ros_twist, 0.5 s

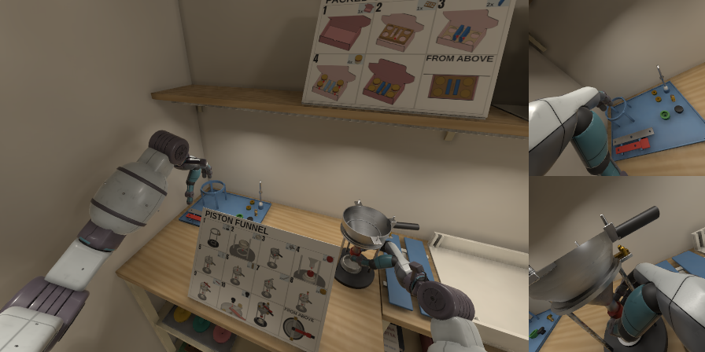R 644 -266 92, 41 78 -47, 88 -47 0, 39, tips 21 29 153, 30 88 155, 6 88 154. L 779 331 229, 0 6 -100, -100 3 1, 119, tips 22 30 142, 30 -146 143, 5 -146 144. Base. Camera 137 9 696, 85 9 -52, 10 -99 0

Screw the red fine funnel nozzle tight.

right_twist: {linear: {x: -0.003, y: 0.001, z: 0.002}, angular: {x: 0.00, y: 0.00, z: -0.27}}
right_gripper: {position: 0.038}
right_thumb: {thumb_x: 0.000, thumb_y: 0.000, thumb_z: 0.000}
right_index: {index_x: 0.000, index_y: 0.000, index_z: 0.000}
right_middle: {middle_x: 0.000, middle_y: 0.000, middle_z: 0.000}
left_twist: {linear: {x: 0.000, y: 0.000, z: 0.000}, angular: {x: 0.00, y: 0.00, z: 0.00}}
left_gripper: {position: 0.119}
left_thumb: {thumb_x: 0.000, thumb_y: 0.000, thumb_z: 0.000}
left_index: {index_x: 0.000, index_y: 0.000, index_z: 0.000}
left_middle: {middle_x: 0.000, middle_y: 0.000, middle_z: 0.000}
cmd_vel: {linear: {x: 0.000, y: 0.000}, angular: {z: 0.000}}
